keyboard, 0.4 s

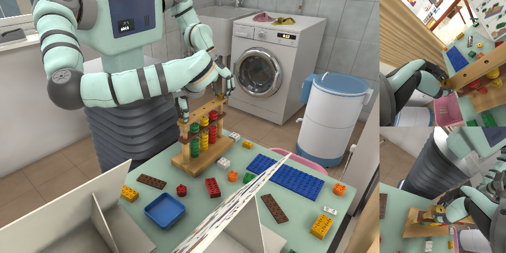R -28 390 641, 0 100 0, -33 0 94, 19, tips 14 24 104, 20 55 104, 5 56 105. L 97 390 787, -2 100 -2, -87 -1 50, 19, tips 13 -23 104, 20 -54 105, 5 -54 106. Base. Camera 1320, -1 55 83, 100 3 0

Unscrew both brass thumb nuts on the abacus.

R> q13 x15 thumb -2 -2 1 index 0 2 1 middle 1 0 0 L> a1 w1 q12 x15 thumb 1 2 1 index 0 -1 0 middle 0 -1 0
